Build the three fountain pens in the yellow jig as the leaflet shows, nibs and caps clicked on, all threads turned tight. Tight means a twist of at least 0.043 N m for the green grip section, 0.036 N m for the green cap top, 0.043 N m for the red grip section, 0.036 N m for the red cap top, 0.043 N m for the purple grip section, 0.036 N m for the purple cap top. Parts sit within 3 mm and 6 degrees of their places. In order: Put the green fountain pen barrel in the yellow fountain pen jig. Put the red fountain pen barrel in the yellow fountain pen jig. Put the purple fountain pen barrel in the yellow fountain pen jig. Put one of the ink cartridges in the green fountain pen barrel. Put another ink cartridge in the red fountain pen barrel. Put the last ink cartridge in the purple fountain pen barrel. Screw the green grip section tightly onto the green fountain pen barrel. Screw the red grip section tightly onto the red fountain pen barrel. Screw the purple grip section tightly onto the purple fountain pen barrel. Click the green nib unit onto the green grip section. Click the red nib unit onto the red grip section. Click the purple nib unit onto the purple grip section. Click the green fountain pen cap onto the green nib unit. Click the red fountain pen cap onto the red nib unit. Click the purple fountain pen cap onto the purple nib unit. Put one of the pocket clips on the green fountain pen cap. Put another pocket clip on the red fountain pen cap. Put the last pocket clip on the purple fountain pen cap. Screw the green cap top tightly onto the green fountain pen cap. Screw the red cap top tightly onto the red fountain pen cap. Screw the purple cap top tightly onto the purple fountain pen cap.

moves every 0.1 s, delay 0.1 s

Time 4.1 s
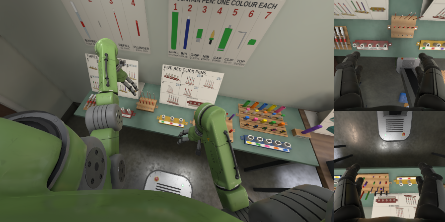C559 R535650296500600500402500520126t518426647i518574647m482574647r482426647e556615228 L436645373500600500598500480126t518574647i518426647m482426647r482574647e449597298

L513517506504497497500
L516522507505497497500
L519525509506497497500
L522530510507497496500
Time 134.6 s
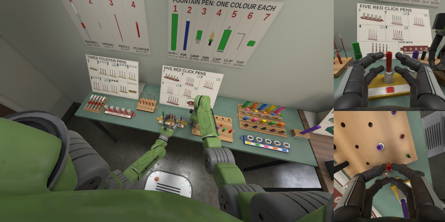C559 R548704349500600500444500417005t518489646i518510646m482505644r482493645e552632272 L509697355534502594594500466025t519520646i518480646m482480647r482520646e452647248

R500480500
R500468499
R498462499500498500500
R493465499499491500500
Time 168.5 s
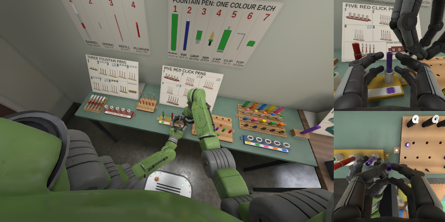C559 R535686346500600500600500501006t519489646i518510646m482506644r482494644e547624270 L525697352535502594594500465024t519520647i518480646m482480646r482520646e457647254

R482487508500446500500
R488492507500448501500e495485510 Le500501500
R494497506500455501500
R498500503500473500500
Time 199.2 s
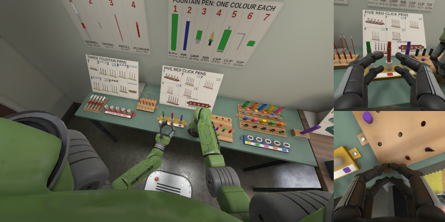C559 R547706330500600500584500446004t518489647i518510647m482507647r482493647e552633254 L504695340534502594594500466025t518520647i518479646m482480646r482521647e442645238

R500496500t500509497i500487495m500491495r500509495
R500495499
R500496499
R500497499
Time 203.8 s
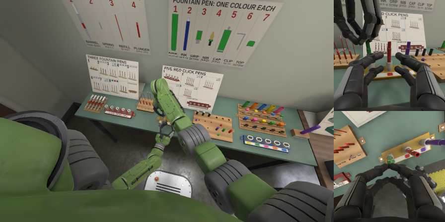C559 R491682357500600502584501446001t518491646i518508646m482506646r482494646e526614288 L504695341534502594594500466025t518520647i518479646m482480646r482521647e442645239

R502507496
R502502496
R502498497
R501495498
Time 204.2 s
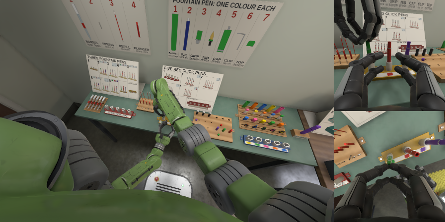C559 R491682356500600501584501445001t518491647i518508646m482506646r482494646e526614287 L504695340534502594594500466025t518520647i518479646m482480646r482521647e442645239

R501495498
R501496498
hold
hold
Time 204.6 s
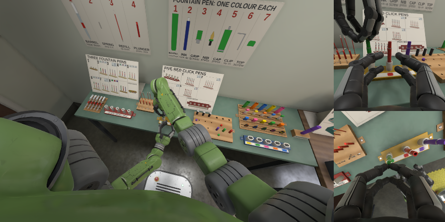C559 R491681355500600500584500446002t518490647i518508647m482506646r482494646e527614286 L504695340534502594594500466025t518520647i518479646m482480646r482521647e442645238

hold
hold
R501501499
R501502499t500506498i500491497m500494498r500506498
R501502499500499500500t500502499i500497499m500498499r500502499
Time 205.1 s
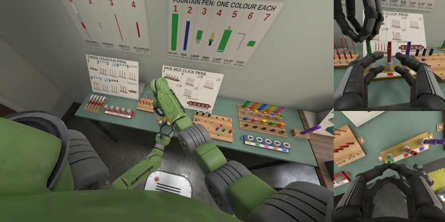C559 R492681355500600500584500446002t518490647i518508647m482506646r482494646e527614287 L504695340534502594594500466025t518520647i518479646m482480646r482521647e442645238

R501500499500498500500t500499500i500501500m500501500r500499500
Rt500499500m500501500r500499500
R501498499t500498500i500502500m500502500r500498500
R501491498t500498500i500502500m500502500r500498500
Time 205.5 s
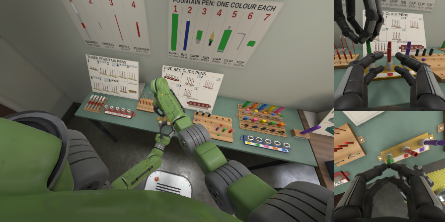C559 R492682355500600500585500447005t518489647i518510647m482508646r482493646e527614287 L504695340534502594594500466025t518520647i518479646m482480646r482521647e442645238

R503483497t500496500i500505500m500505500r500494500
R515480492t500497499m500505500r500494500
R530483486m500505500
R543496481500501500500m500503501r500497501
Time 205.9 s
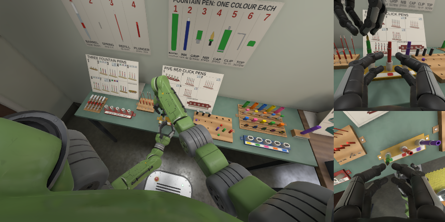C559 R496675353500600500585500447013t518485647i518514647m482512646r482487646e531615282 L504695340534502594594500466025t518520647i518479646m482480646r482521647e442645238

R550511478
R553519476e526516471 Le500500500
R553521476499501499500e525514470
R553522476e523515471
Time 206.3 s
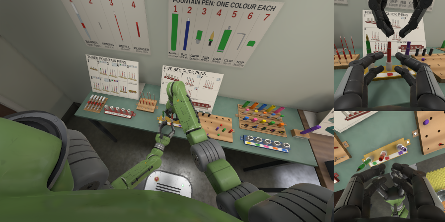C559 R516679345499600501584501446014t518485646i518515647m482515647r482485647e542622270 L504695340534502594594500466025t518520647i518479646m482480646r482521647e442645238

R552521477e520514471
R551521477500501499500e518512472
R551521476e516510473
R551523477e513509476
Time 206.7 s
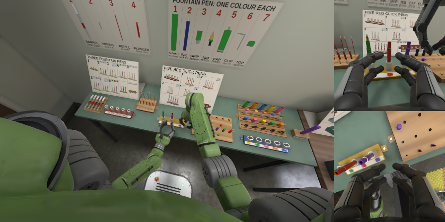C559 R539689336499600500583501445014t518485646i518515647m482515647r482485647e551628258 L504695340534502594594500466025t518520647i518479646m482480646r482521647e442645238

R548524479
R536526483
R523527489500501499500
R510525494
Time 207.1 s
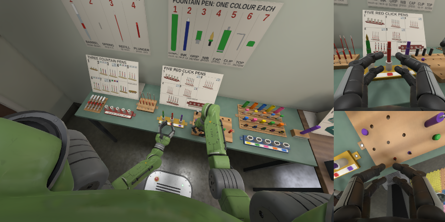C559 R556700329499600500583501445014t518485646i518515647m482515647r482485647e554631252 L504695340534502594594500466025t518520647i518479646m482480646r482521647e442645239

R503520498
R500511500
R500504499
hold
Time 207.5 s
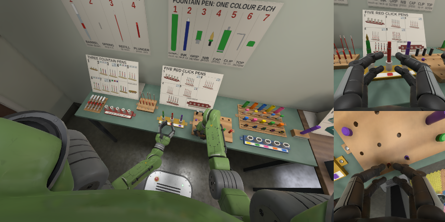C559 R558707328500600500583500444014t518485646i518515647m482515647r482485647e554633252 L504695340534502594594500466025t518520647i518479646m482480646r482521647e442645238

hold
hold
R499500499t501504501i500494500m500494500r500506500
R499501499
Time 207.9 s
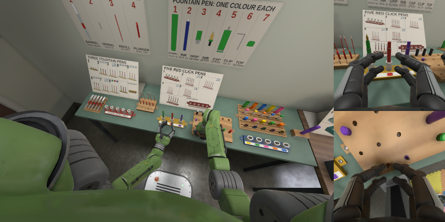C559 R558707328500600500583500444012t518485647i518514647m482514647r482486647e554633252 L504695340534502594594500466025t518520647i518479646m482480646r482521647e442645239

Rt500505500i500493500m500494500r500506500
Rt500506499i500493499m500494499r500506499
Rt500504500i500497500m500494500r500505500
Rt500504498i500493497m500496498r500504498
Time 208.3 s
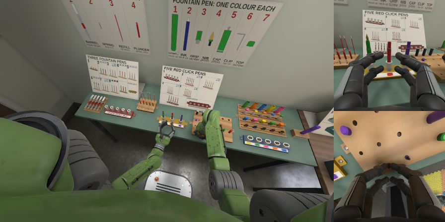C559 R558707328500600500583500444003t519490648i518509648m482507647r482493647e554633252 L504695340534502594594500466025t518520647i518479646m482480646r482521647e442645239

R499499499t500507496i500488494m500492495r500509495
R499498499m500492495
R500496500t500509497i500488495m500491496r500509496
R500495500
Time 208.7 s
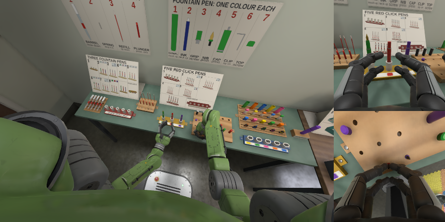C559 R558707328500600500583500444002t519490647i518508647m482506646r482494646e554633251 L504695340534502594594500466025t518520647i518479646m482480646r482521647e442645238

R500495500t500508497
R500495499
hold
hold
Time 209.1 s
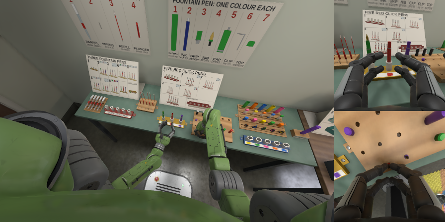C559 R558705328500600500583500444002t519491647i518508647m482506646r482494646e554633251 L504695340534502594594500466025t518520647i518479646m482480646r482521647e442645238

hold
R500492499
R499483499
R498472500
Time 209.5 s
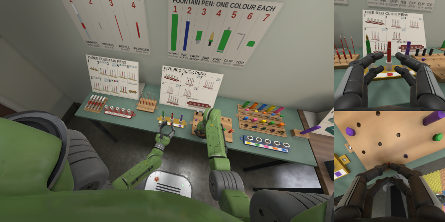C559 R558703328500600500583500444002t519491647i518508647m482506646r482494646e554632251 L504695340534502594594500466025t518520647i518479646m482480646r482521647e442645238

R495465501
R483463508
R469467514
R459474521499500500500
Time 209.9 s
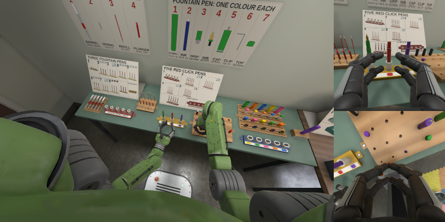C559 R551687331500600501583500444002t519491647i518508647m482506646r482494646e553628254 L504695340534502594594500466025t518520647i518479646m482480646r482521647e442645239

R454483523
R452487524
R452488523
R452488522
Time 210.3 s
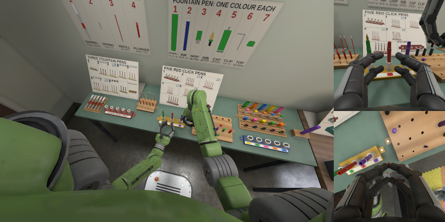C559 R534682340501600500583499444002t519491647i518508647m482506646r482494646e549625263 L504695340534502594594500466025t518520647i518479646m482480646r482521647e442645238

R453488522
R457490521
R463493518
R471497513
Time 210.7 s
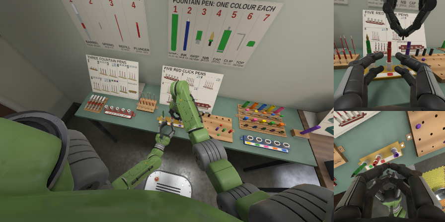C559 R514677349501600499583499444002t519491647i518508647m482506646r482494646e540620275 L504695340534502594594500466025t518520647i518479646m482480646r482521647e442645238

R481500509
R492502504
hold
R501501499
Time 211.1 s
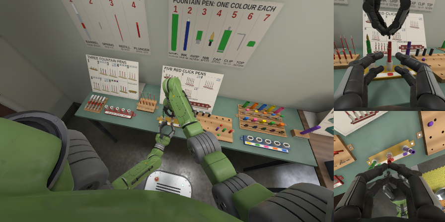C559 R507678352501600499583499444002t519491647i518508647m482506646r482494646e535617281 L504695340534502594594500466025t518520647i518479646m482480646r482521647e442645238

R501501499
hold
hold
hold
R501500499
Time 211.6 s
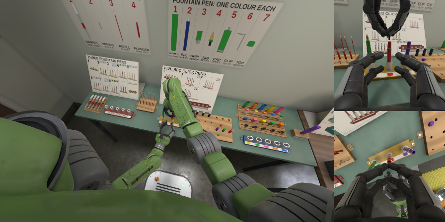C559 R507678352500600500583500444002t519491647i518508647m482506646r482494646e535617281 L504695340534502594594500466025t518520647i518479646m482480646r482521647e442645238

R501502499
R501506499
R501509499
R500506499
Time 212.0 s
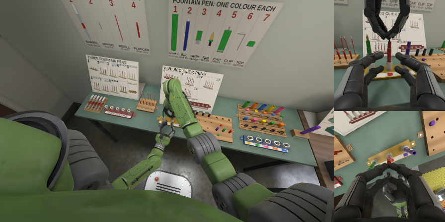C559 R507681352500600500583500444002t519491647i518508647m482506646r482494646e535618281 L504695340534502594594500466025t518520647i518479646m482480646r482521647e442645238

R500502499
hold
hold
R501502499
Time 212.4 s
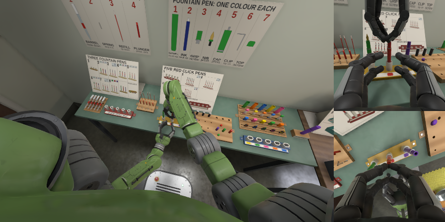C559 R507681352500600500583500444002t519491647i518508647m482506646r482494646e535619281 L504695340534502594594500466025t518520647i518479646m482480646r482521647e442645238

R501504499
R501506499
R500508498
R500510497
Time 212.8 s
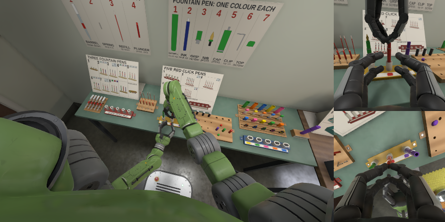C559 R507682353500600501583500444001t519491647i518508647m482506646r482494646e535619281 L504695340534502594594500466025t518520647i518479646m482480646r482521647e442645239

R501512497
hold
hold
R501506497
R501502497
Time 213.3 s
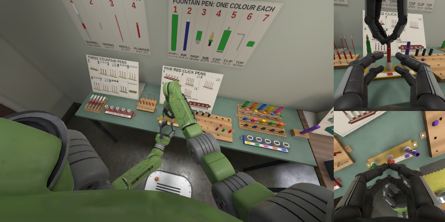C559 R507683354500600502583501444001t518491646i518508646m482506646r482494646e535619281 L504695341534502594594500466025t518520647i518479646m482480646r482521647e442645239

R501498498
R501494498
R501494498
hold
